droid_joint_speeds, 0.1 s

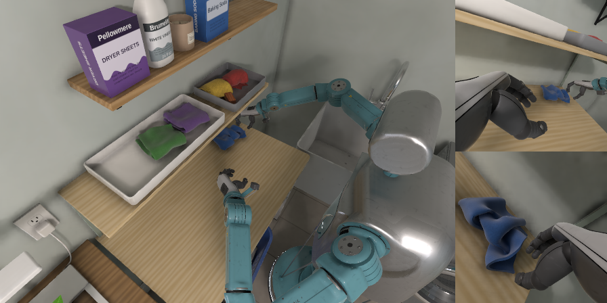R joints 102 39 -118 69 -102 26 -147, 688 -277 901, 12 3 -99, 97 21 13, 41, tips 15 19 125, 21 75 125, 4 75 125. L joints 61 66 -55 127 67 -35 82, 479 122 1053, 0 -85 -53, -100 0 1, 41, tips 15 -19 124, 21 -75 126, 4 -75 125. Torso joints 282. Base. Camera 229 590 1787, 36 -56 -75, -82 -57 3

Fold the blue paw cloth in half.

[0.00, -0.01, 0.00, -0.01, 0.01, 0.00, -0.01, 0.57, 0.000, 0.000, 0.000, 0.000, 0.000, 0.000, 0.000, 0.000, 0.000, 0.00, 0.00, 0.00, 0.00, 0.00, 0.00, 0.00, 0.57, 0.000, 0.000, 0.000, 0.000, 0.000, 0.000, 0.000, 0.000, 0.000, 0.000, 0.000, 0.000, 0.00]
